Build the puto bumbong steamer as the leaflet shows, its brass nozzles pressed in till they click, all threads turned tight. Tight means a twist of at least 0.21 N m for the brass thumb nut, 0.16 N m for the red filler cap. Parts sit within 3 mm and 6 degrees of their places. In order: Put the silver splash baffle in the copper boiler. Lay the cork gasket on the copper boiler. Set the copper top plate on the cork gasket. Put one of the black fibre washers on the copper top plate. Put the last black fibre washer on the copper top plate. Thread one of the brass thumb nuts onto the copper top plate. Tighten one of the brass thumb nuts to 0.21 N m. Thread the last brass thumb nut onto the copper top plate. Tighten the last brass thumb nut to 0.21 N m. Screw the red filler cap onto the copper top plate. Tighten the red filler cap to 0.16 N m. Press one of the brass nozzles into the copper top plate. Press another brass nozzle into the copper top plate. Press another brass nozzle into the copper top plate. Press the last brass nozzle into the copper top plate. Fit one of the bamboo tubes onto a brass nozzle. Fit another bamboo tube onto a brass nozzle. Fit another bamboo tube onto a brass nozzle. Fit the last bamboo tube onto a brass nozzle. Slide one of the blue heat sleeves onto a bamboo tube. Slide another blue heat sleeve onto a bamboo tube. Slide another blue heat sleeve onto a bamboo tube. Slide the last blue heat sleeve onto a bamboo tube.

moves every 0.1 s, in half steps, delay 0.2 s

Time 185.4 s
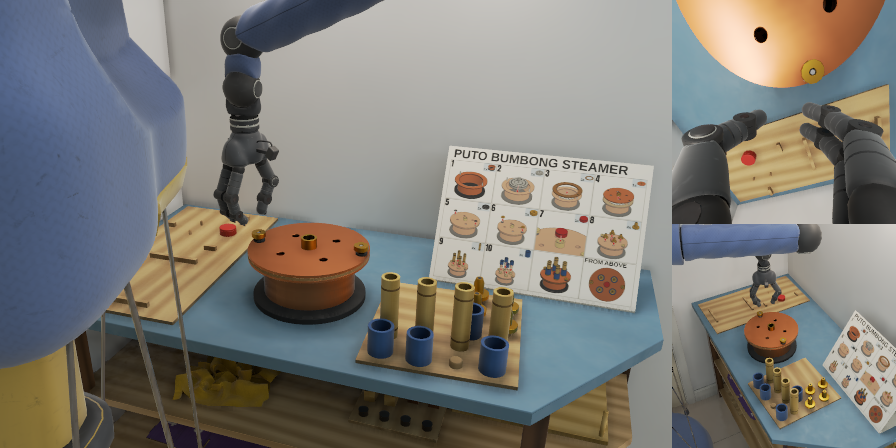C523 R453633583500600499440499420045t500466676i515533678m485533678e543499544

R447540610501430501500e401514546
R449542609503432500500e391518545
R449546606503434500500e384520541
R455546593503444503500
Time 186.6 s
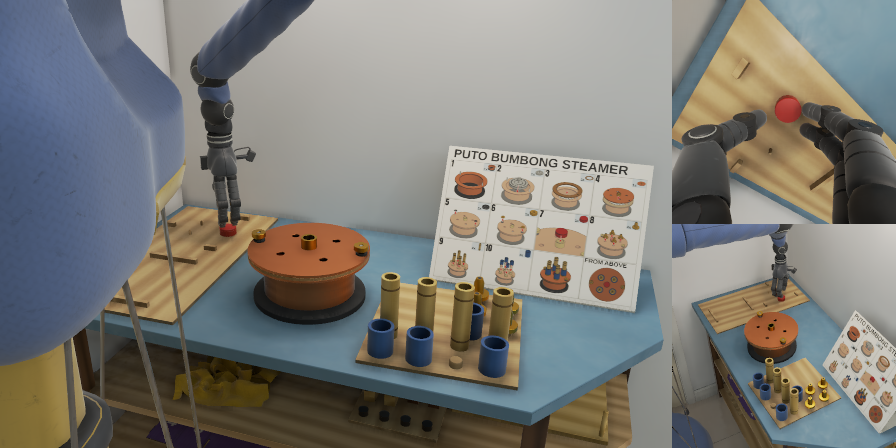C523 R432656630500600499534499406045t500465676i515533678m485533678e493507564

R505508491
R504514493
R501520496
R497524497
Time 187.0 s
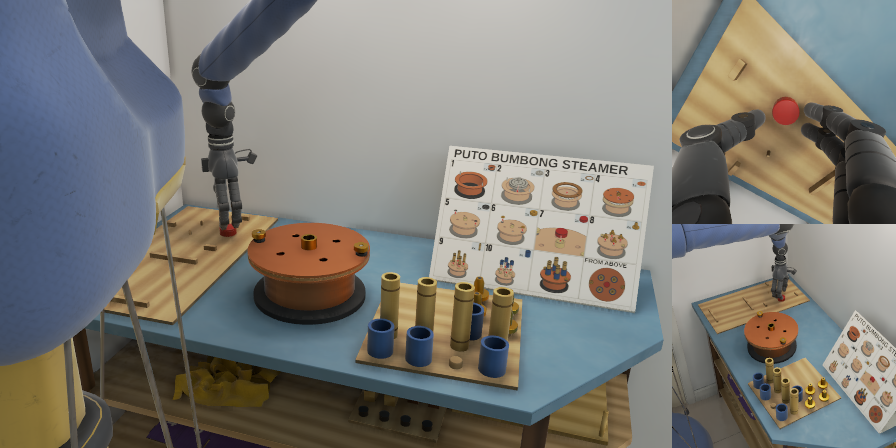C523 R433657629500600500534500406050t500463676i515536678m485536678e493507564

R497524497
R499514499
hold
hold
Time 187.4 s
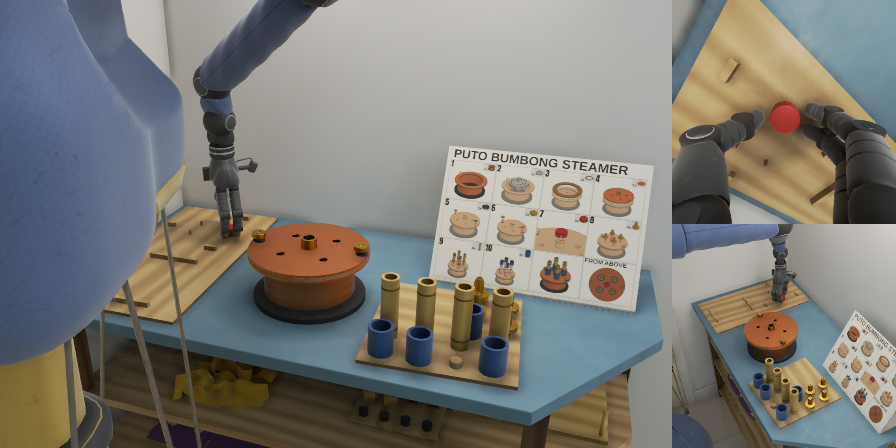C523 R434663629500600500534499406051t500463676i515537678m485536678e492511564

hold
Rt500504500i500496500m500495500
hold
Rt500504500i500496500m500495500
Rt500504500i500496500m500495500
Rt500504500i500496500m500495500
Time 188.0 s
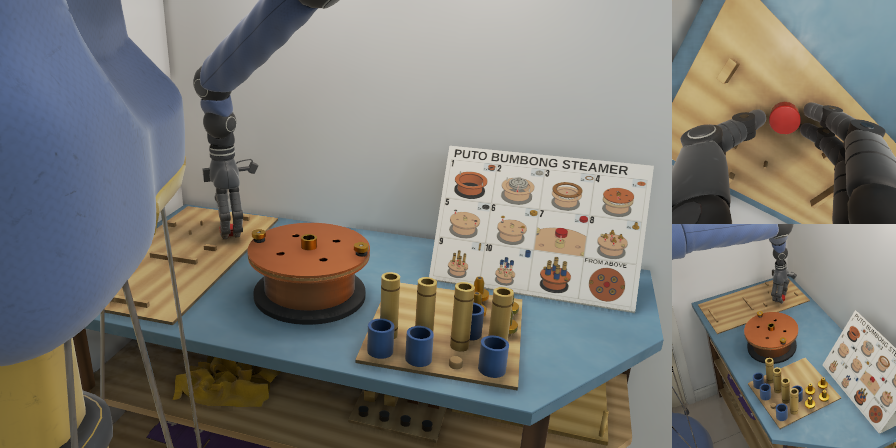C523 R434663629500600500534500406046t500465676i515534678m485533678e492512564

Rt500504500i500496500m500495500
Rt500504500i500496500m500495500
Rt500499501i500496501m500500499
Rt500499500i500496501m500501500
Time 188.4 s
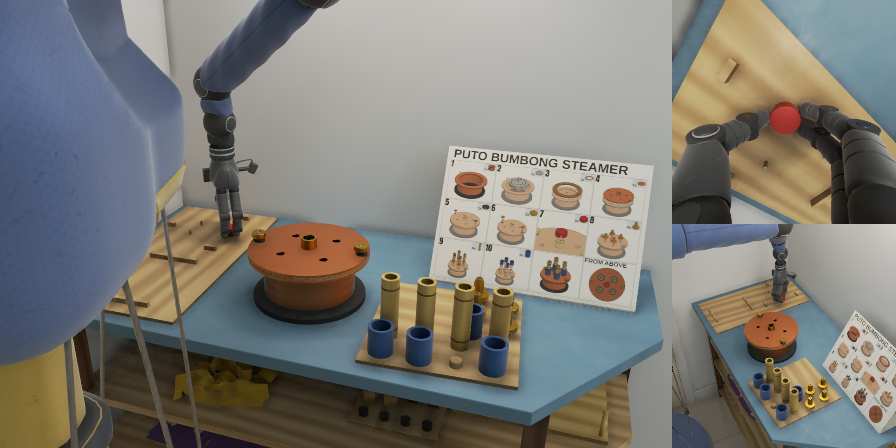C523 R434663629500600500534500406037t500469676i515530677m485528678e492512564

Rt500503499i500499500m500497499
Rt500510497i500497498m500492498
Ri500497498
R497490497t500510497i500494498m500492498
